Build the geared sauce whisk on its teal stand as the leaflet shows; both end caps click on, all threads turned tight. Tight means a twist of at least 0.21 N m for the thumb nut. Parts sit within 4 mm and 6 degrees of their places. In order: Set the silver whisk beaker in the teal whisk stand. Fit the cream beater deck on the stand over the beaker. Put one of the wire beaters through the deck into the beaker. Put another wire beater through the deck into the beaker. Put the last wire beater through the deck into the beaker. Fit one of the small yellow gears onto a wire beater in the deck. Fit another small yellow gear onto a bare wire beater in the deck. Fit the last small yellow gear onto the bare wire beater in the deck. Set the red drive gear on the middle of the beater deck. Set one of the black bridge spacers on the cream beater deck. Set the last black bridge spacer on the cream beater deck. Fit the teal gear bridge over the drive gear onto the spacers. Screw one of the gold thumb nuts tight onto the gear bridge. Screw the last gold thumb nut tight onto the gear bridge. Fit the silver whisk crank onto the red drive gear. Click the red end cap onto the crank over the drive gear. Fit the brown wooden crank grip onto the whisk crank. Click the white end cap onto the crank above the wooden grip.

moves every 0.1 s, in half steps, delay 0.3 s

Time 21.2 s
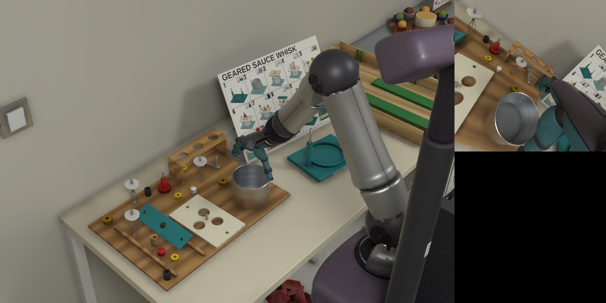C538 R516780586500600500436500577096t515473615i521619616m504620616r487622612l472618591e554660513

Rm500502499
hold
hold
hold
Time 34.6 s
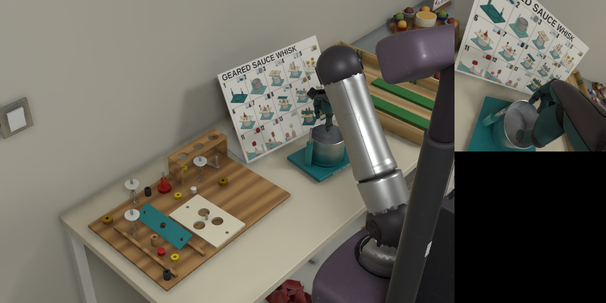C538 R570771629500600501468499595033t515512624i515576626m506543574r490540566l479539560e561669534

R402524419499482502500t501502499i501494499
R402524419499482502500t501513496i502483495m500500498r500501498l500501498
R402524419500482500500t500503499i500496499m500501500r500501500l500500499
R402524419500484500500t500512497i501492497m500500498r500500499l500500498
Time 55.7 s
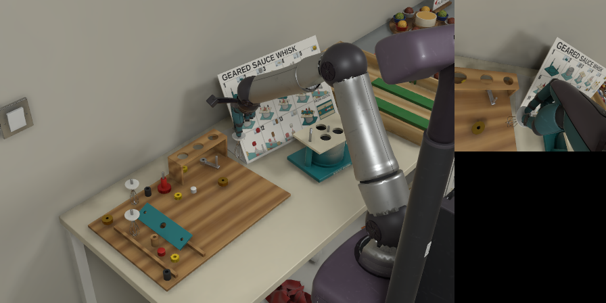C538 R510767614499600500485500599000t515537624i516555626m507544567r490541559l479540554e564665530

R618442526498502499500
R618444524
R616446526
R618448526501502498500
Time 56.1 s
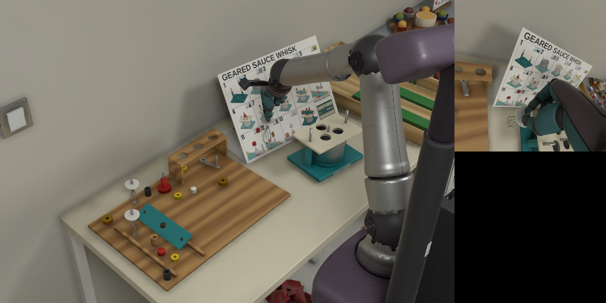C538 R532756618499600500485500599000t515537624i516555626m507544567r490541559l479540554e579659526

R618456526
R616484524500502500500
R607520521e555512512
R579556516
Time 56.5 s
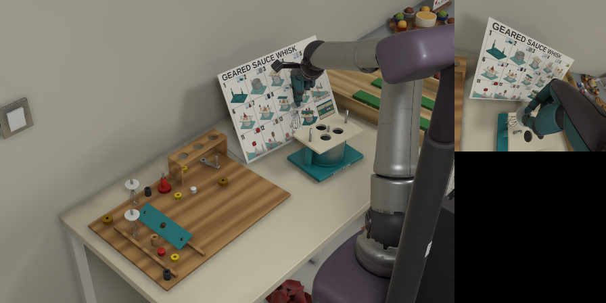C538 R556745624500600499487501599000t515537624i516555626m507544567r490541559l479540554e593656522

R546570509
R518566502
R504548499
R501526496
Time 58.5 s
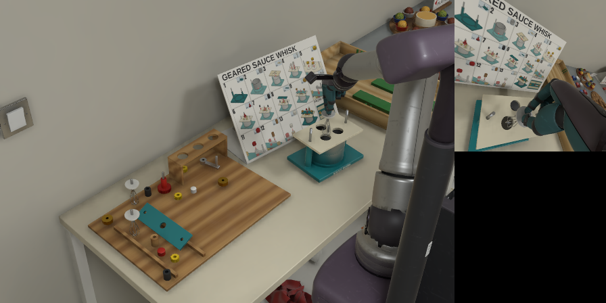C538 R575759627500600502487498599000t515537624i516555626m507544567r490541559l479540554e600660527

R501540498
R501554498
R501566498
R501570496
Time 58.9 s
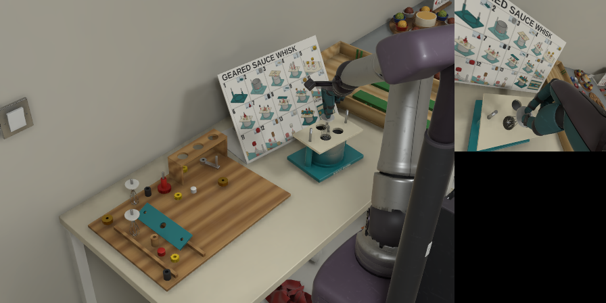C538 R574763627501600505487495599000t515537624i516555626m507544567r490541559l479540554e597660527

R501562496
R501548498
R501528498
hold
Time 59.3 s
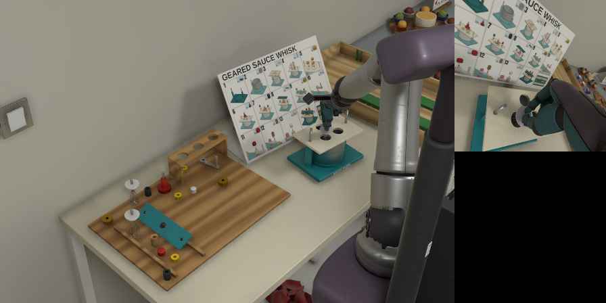C538 R574776627501600505487495599000t515537624i516555626m507544567r490541559l479540554e592664535

hold
hold
Rt501505498i501494498m500500499
R501496498t500502500i500498500
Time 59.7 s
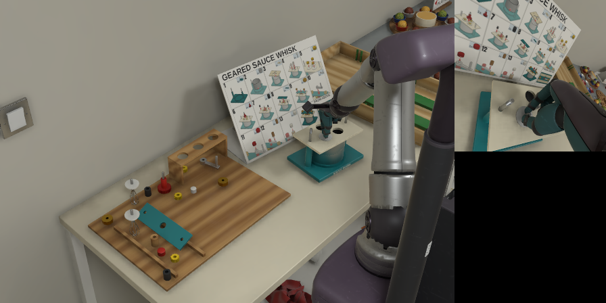C538 R574780627501600505487495599000t515537624i516555626m507544567r490541559l479540554e590666537

Rt500499500i500501500m500500501
R501492498t500497500i500503499m500500501
R501480498t500495500i499507500
R499462497t500492499i499511498m500500503r500500502l500500502
R489438494t500496500i499507499m500499504r500498503l500498503
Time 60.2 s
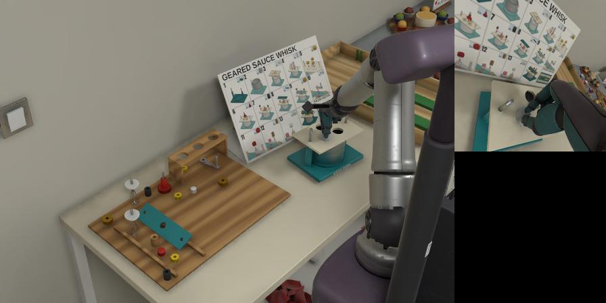C538 R574780627501600505487495599000t515536625i516556627m507544567r490541559l479540554e590666537

R472426489i500502499m500499504r500498503
R440434478t500501500m500499503r500499503l501499503
R409454468m500500502e453478463
R389480459498498499500m500500502r500500502e434486472
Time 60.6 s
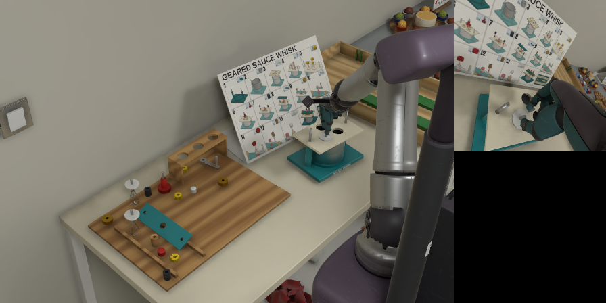C538 R574774627501600505487495599010t515529624i515564625m507544570r490541561l478540556e592663534

R385498458r500500502l500501501
R382506457
R381508459r500501501l500500501
R383508459497500501500
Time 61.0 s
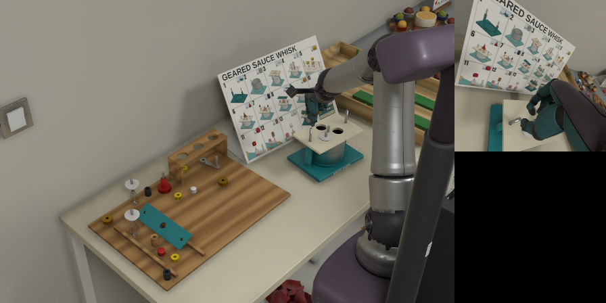C538 R559765622501600505487495599008t515530624i515564625m507543573r490539564l479539559e585659527

R383508459
R383508459
R381508459500498500500
R383508459e441518489
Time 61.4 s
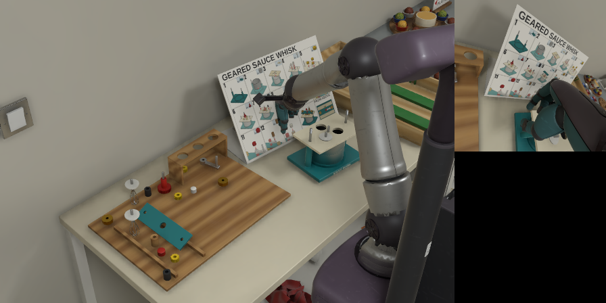C538 R537766615501600504487496599008t515530624i515564625m507543574r490540566l479539560e569659523

R383508459500498500500e444522490
R383510459
R383510459497498501500
R383508459
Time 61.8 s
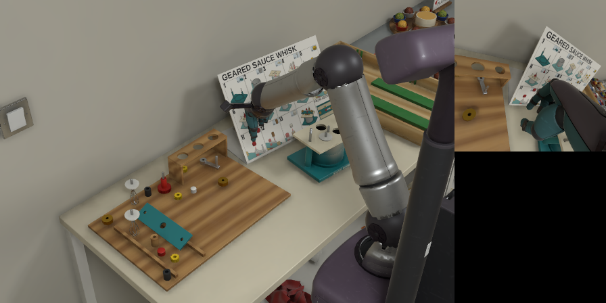C538 R515768608501600503486497599008t515530624i515564625m507543574r490540566l479539560e557662520

R383508459
R384508457
R383508459
R385508460499498502500
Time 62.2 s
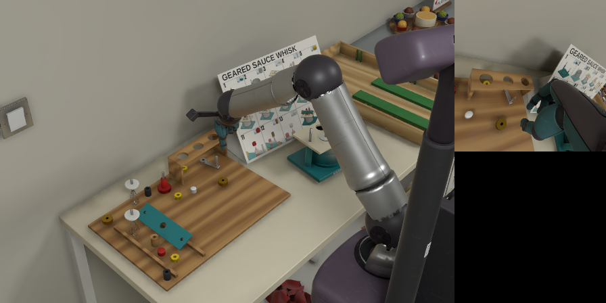C538 R493770601501600502485498599008t515530624i515564625m507543574r490540566l479539560e546667518

R385508460497498501500
R385508460
R383510459
R385510460
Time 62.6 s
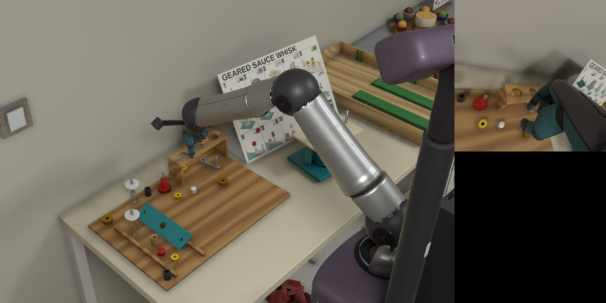C538 R470772594501600502485498599008t515530624i515564625m507543574r490540566l479539560e535675517

R389508461
R400508465499498502500
R415510470
R445518482
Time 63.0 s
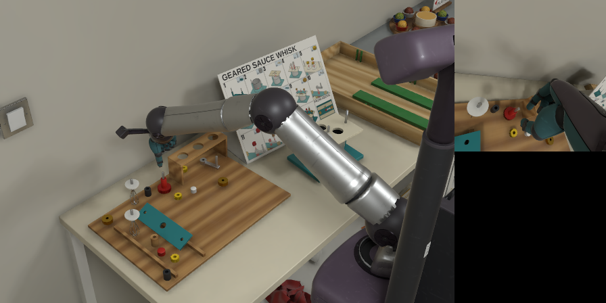C538 R448774587501600501484499599008t515530624i515564625m507543574r490540566l479539560e524686516

R472526491
R491520497
R499510497
hold
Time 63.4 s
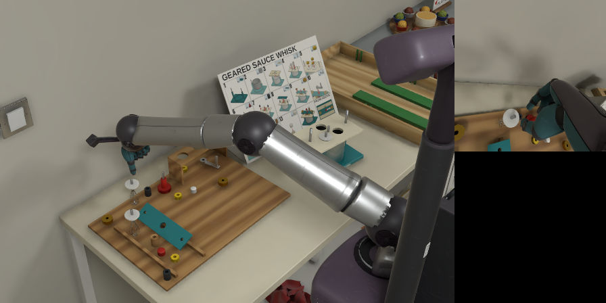C538 R431777581501600500484500599008t515530624i515564625m507543574r490540566l479539560e515702516

hold
R504498501
hold
hold
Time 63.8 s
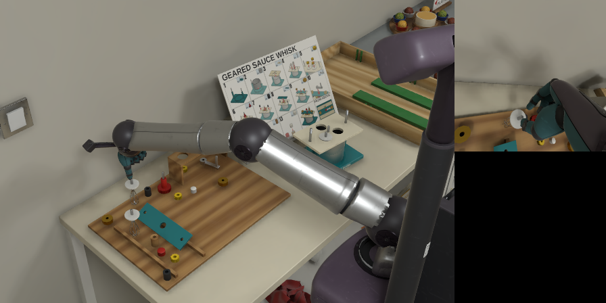C538 R430779581500600500483500599008t515530624i515564625m507543574r490540566l479539560e514703516

hold
hold
R506498502
hold
hold
R504498499
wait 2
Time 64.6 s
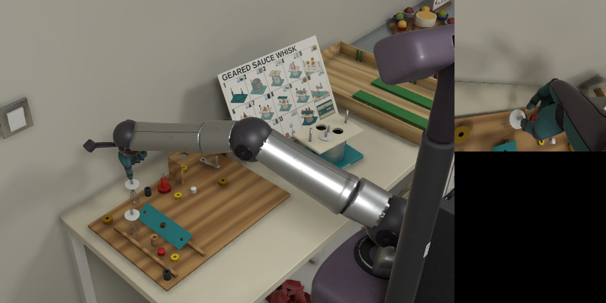C538 R430779581500600500483500599008t515530624i515564625m507543574r490540566l479539560e514703516

R503512499498500499500
R503526499
R504538499
R504536501
R503522499
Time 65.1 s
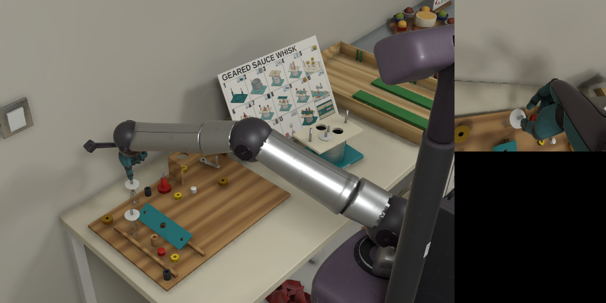C538 R430780581500600500483500599008t515530624i515564625m507543574r490540566l479539560e514703516

R503508499
hold
hold
hold
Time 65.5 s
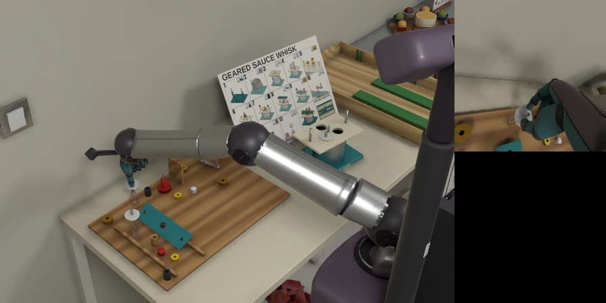C538 R430786581501600500483501599008t515530624i515564625m507543574r490540566l479539560e513706517

Rt500504500i500497500
hold
Rt500504500i500496500
Rt500504500i500496500
Rt500504500i500496500
Rt500504500i500496500
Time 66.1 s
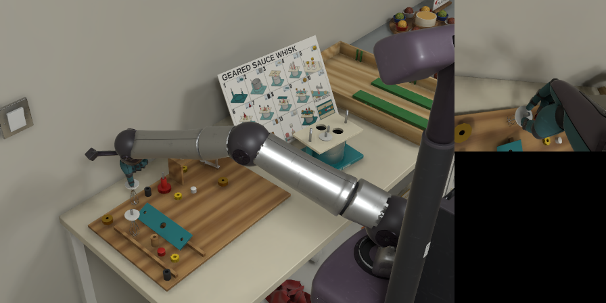C538 R430786581500600500483500599004t515533624i515562625m507543574r490540566l479539560e513706516

Rt500504500i501496500
Rt500501499i500498499
Rt501505498i501495498m500500498r500500498l500501498
Rm500500497r500500497l501500497
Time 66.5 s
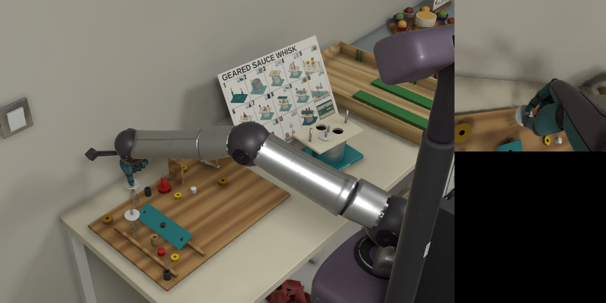C538 R430786581501600500483500599000t515537624i516558625m507543574r490540566l479539560e513706516

R504490501t501506499m500500497r500500497l501500497e503500509
R504472501m500500497r500500497l501500497
R509448503m500500497r500500497
R517424506t500505498m500500497l500501498
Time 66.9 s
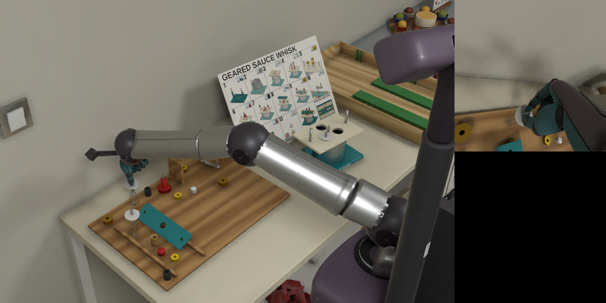C538 R430786581501600500483500599000t515537624i516557625m507543572r490540564l479539558e513706516

R542416514
R572422526m500501498r500501499l500501499
R598440535500502500500
R613456540
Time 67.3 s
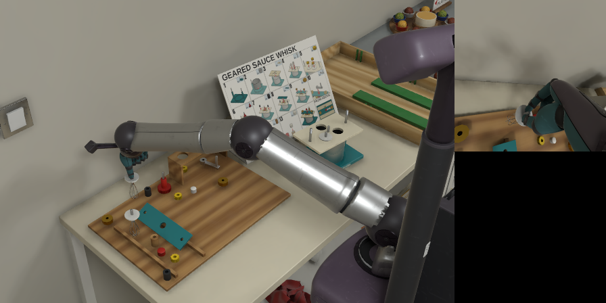C538 R431779582500600500483500599000t515538624i516557625m507543569r490540561l479540555e515702517

R619468541r500501499l500500499
R621474542
R620476544
R620476544
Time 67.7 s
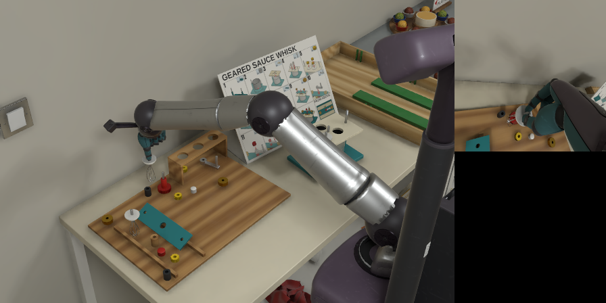C538 R447767587500600500484500599000t515538624i516557625m507544567r490541560l479541554e526685517

R620474544498502499500
R621474542e570456511
R619474541e570460511
R619476541e569464508
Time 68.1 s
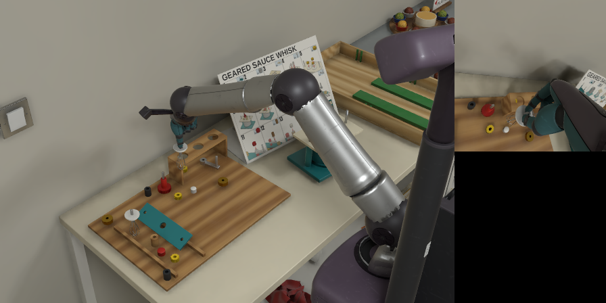C538 R468763595500600500484500599000t515538624i516557625m507544567r490542559l478541553e538672518

R620476544e567468507
R620476544e566472505
R619474541500502500500e566476505
R619474541
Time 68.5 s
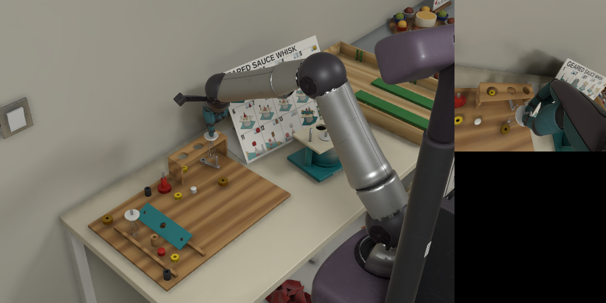C538 R490758602500600499485501599000t515538624i516557625m507544567r490542559l478541553e551664519

R619474541
R619476541
R621476542
R621476542
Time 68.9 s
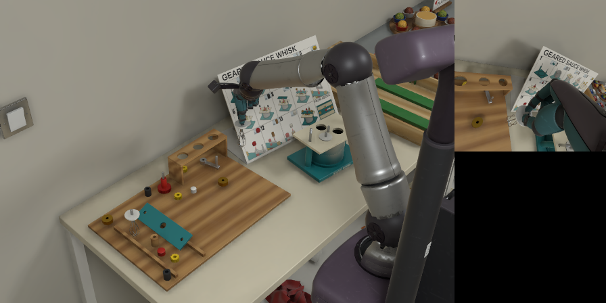C538 R512754610500600499486501599000t515538624i516557625m507544567r490542559l478541553e564659519

R618474543500502500500
R618474543
R619476541
R619476541
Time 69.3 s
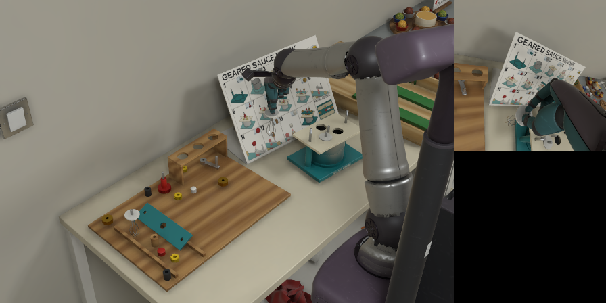C538 R534750618500600499486501599000t515538624i516557625m507544567r490542559l478541553e575657520

R619476541
R619478541500502500500
R616494538
R610520536
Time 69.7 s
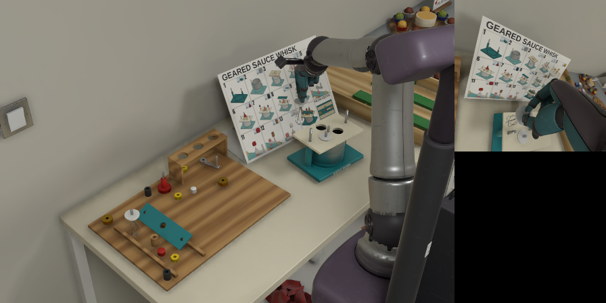C538 R556745625500600499487501599000t515538624i516557625m507544567r490542559l478541553e585656521

R589546529
R561566520t502505499e538526538
R530566510
R512556502
